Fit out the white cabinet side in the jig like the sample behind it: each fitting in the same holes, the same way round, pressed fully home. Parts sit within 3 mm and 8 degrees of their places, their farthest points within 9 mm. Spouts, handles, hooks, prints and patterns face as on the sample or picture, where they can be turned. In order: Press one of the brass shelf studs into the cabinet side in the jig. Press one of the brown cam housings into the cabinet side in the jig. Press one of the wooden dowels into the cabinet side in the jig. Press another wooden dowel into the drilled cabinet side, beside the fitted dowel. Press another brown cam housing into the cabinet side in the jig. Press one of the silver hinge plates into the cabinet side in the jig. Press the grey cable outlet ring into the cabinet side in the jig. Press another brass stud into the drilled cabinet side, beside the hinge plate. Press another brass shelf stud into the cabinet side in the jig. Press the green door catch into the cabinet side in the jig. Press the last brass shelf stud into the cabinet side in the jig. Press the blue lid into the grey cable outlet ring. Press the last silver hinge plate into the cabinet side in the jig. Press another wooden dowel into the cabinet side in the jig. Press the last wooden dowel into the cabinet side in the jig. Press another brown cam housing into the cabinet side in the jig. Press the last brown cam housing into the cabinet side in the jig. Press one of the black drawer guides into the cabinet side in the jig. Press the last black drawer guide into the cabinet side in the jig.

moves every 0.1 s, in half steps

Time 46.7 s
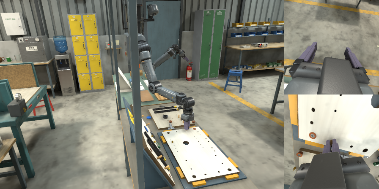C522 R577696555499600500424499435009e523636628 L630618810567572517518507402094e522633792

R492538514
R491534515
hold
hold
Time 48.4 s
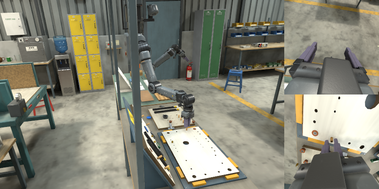C522 R577690555500600500424500435018e522636628 L630618810567572517518507402094e522633792

hold
R500500500500500500483
hold
hold
hold
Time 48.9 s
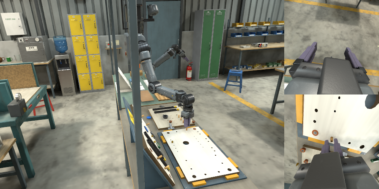C522 R577690555500600500424500435017e522636628 L630618810567572517518507402094e522633792

hold
hold
R500504500
R499514502
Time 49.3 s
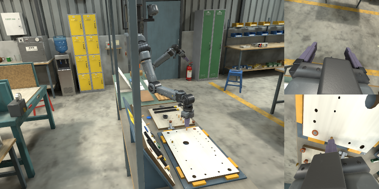C522 R577690555500600500424500435000e522636628 L630618810567572517518507402094e522633792

R497522505502500501500
R495526509
R493530512501500503500
R490540517502500504500
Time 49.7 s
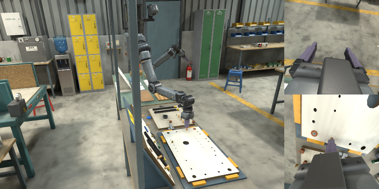C522 R576692556500600500424500435000e522636628 L630618810567572517518507402094e522633792

R489546519
R488548521
hold
R488548521505500503500
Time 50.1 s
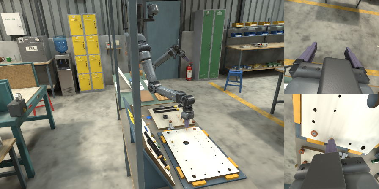C522 R576692556500600500424499435000e522637629 L631619809567572517518506402094e521633792

hold
hold
R493530512502500501500
R498506508500500500500
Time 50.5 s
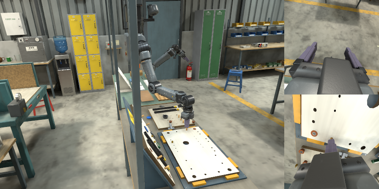C522 R576692556499600500424500435000e522637628 L631619810567572517518506402094e522633792

R499472513500502500500
R501442526501506498525
R502456555499512497500
R500496591499516497500
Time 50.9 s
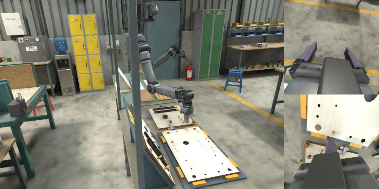C522 R577684562501600499421500439000e519639632 L630618810567572517518507402094e522633792

R493518613501520498500
R493518613501522498500
R495514606501522498500
R492514607502522501500
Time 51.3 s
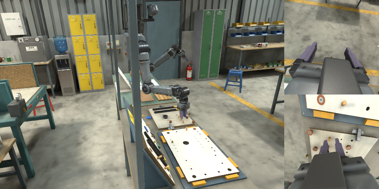C522 R575687583502600499413502450025e507644646 L630618810567572517518507402094e522633792

R489516608501522503500
R488514602501522503500
R492514577502518501500
R495516548502512501500
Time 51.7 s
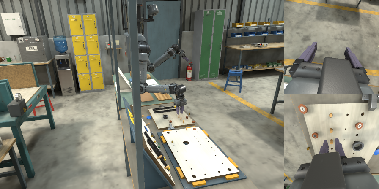C522 R573691608501600499406500467025e495644651 L630618810567572517518507402094e522633792

R498510522
hold
R500500500
hold
hold
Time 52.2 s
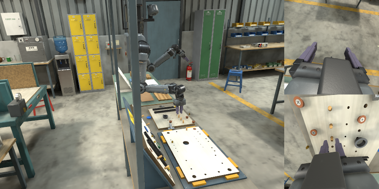C522 R573692611500600500405500469025e494644652 L630618810567572517518507402094e522633792

R499518502
R499536502502500501500
R499542502
R500536500
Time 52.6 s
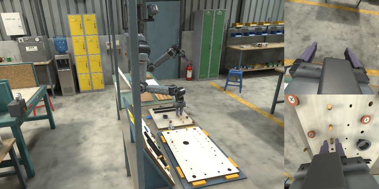C522 R572698611500600501405500469025e495644655 L630618810567572517518507402094e522633792

R501520498
R500506500
hold
R500500500500498500475
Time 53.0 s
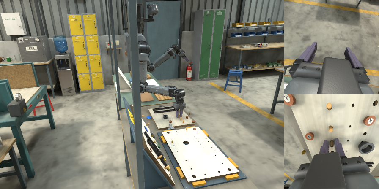C522 R572700611500600500405500469025e496645656 L630618810567572517518507402094e522633792

hold
R500500500500500500500
hold
hold
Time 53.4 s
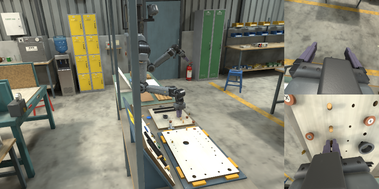C522 R572700611500600500405500468010e496645656 L630618810567572517518507402094e522633792

hold
hold
hold
R500484500
R498464496
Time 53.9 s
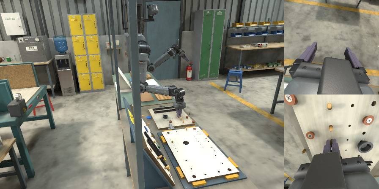C522 R572699611500600501405500468008e496645656 L630618810567572517518507402094e522633792

R490452478498498499500
R479452457499496497500
R469468435501494498500
R464486420501494498500
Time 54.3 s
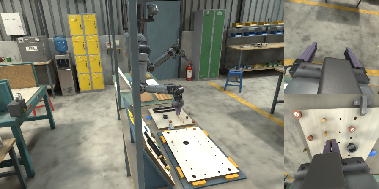C522 R568690602501600500406501466008e495644653 L630618810567572517518507402094e522633792

R464494411499494497500
R465498410
R470498405498496499500
R476496404
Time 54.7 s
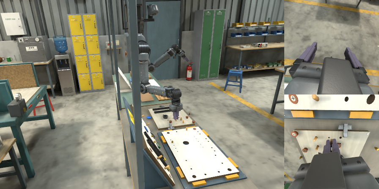C522 R561689582503600501408503462008e502644650 L630618810567572517518507402094e522633792

R483498404499498502500
R486500403498498503500
R492498404498498503500
R494500413
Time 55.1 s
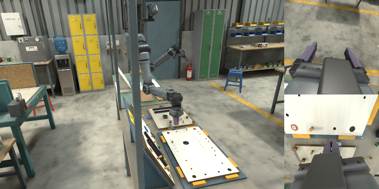C522 R557689558501600500408501460008e510642637 L630618810567572517518507402094e522633792

R497510438499500502500
R501520468
R500516488
hold
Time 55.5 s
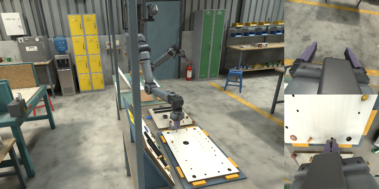C522 R557692551500600500408500461008e514639631 L630618810567572517518507402094e522633792

hold
hold
hold
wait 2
R499506502501500503500
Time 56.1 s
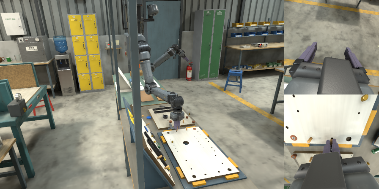C522 R557692552500600500408500461008e514639631 L630618810567572517518507402094e522633792

R497510501
R497510501
R498510499
R500510500
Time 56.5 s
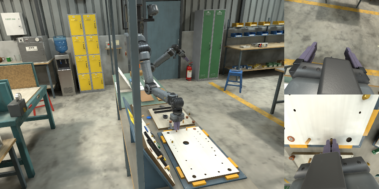C522 R557694552499600500408499461008e514639630 L630618810567572517518507402094e522633792

R500508500
R499510502
R498512503
R499520506
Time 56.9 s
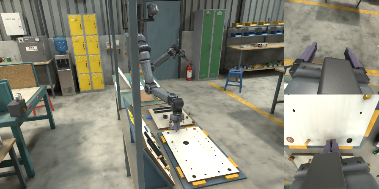C522 R557695552499600500408499461008e514639631 L630618810567572517518507402094e522633792

R498528508502500501500
R496532511
R495536513
R494536515503500502500
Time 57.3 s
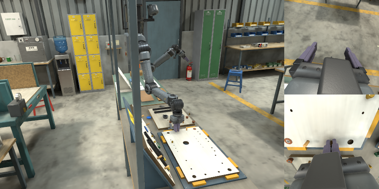C522 R557698552499600500408499461009e514639631 L630618810567572517518507402094e522633792

R494532515
hold
hold
hold
R496512507502500501500
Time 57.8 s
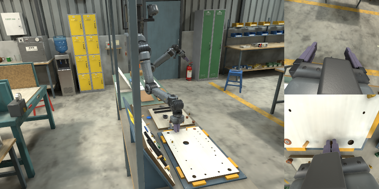C522 R557698552499600500408499461009e515639631 L630619810567572517518507402094e522633792

R499500502500500500510
R500498500500500500509
R500496500
hold
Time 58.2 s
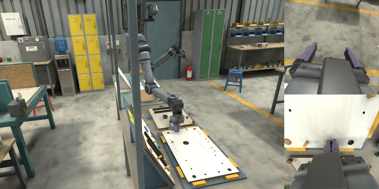C522 R557698552499600500408499461014e515639631 L630618810567572517518507402094e522633792

hold
hold
R500498500
R500486500
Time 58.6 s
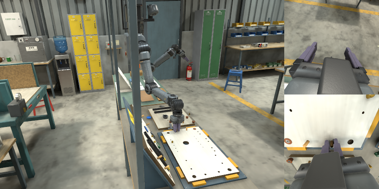C522 R557697552499600500408499461018e515639631 L630618810567572517518507402094e522633792

R500472500
R500466500
R500468500
R500480500
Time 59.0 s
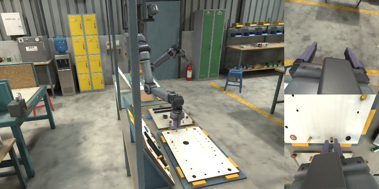C522 R557690552499600500408499461018e513639630 L630618810567572517518507402094e522633792

hold
R500500500
R500500500500500500483
hold
hold
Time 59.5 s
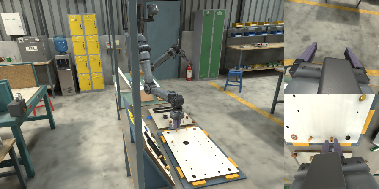C522 R557690552499600500408499461012e513639630 L630618810567572517518507402094e522633792

hold
R500504500
R499512502
R497522505
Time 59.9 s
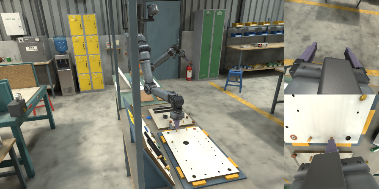C522 R557691552499600500408499461000e513639630 L630618810567572517518507402094e522633792

R495526509502500501500
R496528511
R492538516503500502500
R490544520
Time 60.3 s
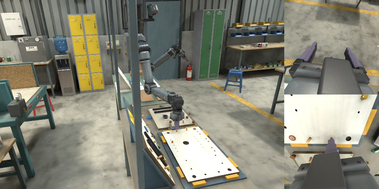C522 R557692552499600500408499461000e513639631 L630618810567572517518507402094e521633792

R489546522
hold
hold
R494530515
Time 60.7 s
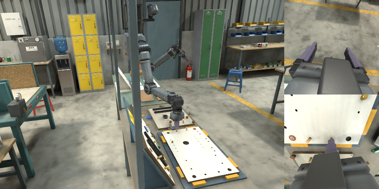C522 R557692552499600500408499461000e513640632 L630619809567572517518506402094e521633792

R497510510503500499500
R499480513501504498500
R500456523500508500539
R498470550497518501500
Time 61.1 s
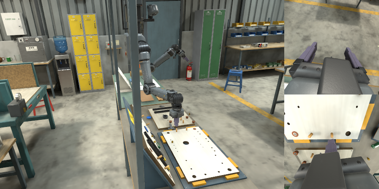C522 R557686556500600499406500465000e512640632 L630618810567572517518507402094e522633792

R493502582498526499500
R488520602500532500500
R487516604500534500500
R487508597500534500500
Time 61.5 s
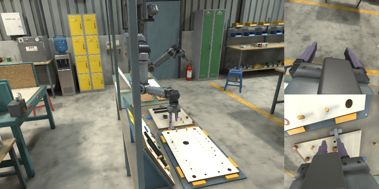C522 R555689575500600498401500486035e500644645 L630618811567572517518507402094e522633792

R485504591503532499500
R489506570503524499500
R492506544503516499500
R496504519
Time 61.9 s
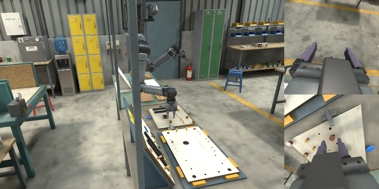C522 R552690591500600500400500505039e490644653 L630618810567572517518507402094e522633792

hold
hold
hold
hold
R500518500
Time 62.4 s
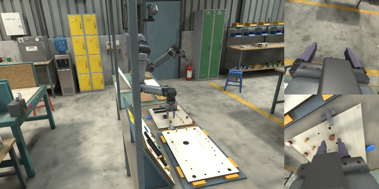C522 R552690591500600500400500505039e490644654 L630618810567572517518507402094e522633792

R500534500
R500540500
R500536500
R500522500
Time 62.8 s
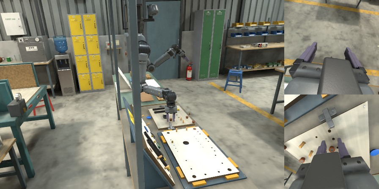C522 R552699591500600500400500505039e493644657 L630618810567572517518507402094e522633792

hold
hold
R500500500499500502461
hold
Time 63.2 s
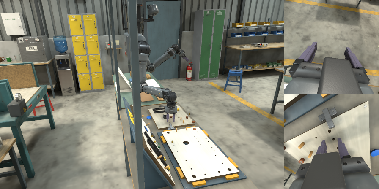C522 R552699591500600500400500505039e493644657 L630618810567572517518507402094e522633792

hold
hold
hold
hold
